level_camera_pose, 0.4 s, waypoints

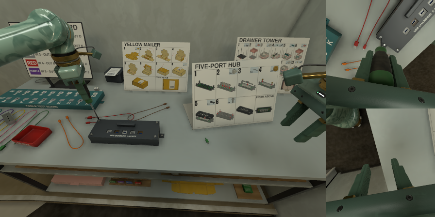R 327 246 191, 0 100 0, 6 0 100, 39. L -295 277 383, -1 100 0, 36 0 -93, 29. Base. Camera 476, 0 68 74, 100 0 0
R582562298500600500506500600039 L426569346499600500536500407029 B500500500

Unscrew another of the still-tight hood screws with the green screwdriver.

L426569346499600500450500414019
